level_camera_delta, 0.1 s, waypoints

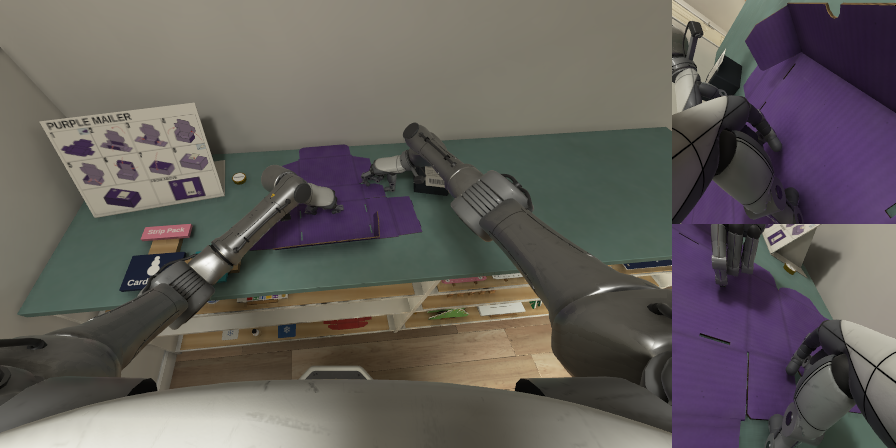R 144 696 640, -13 99 4, -95 -14 29, 32, tips 14 16 122, 17 83 123, 7 47 81, -11 43 72. L -40 696 526, -1 96 27, -100 1 -7, 30, tips 14 -19 122, 16 -83 123, 7 -47 80, -11 -43 72. Base. Head 0 55. Camera 704, 0 82 57, 100 0 0

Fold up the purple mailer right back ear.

R498504499500500501485t500504500m500500500r500500500 L500512498499499499501t500500503i499499501m500500501r500500501 B500500500 E503499
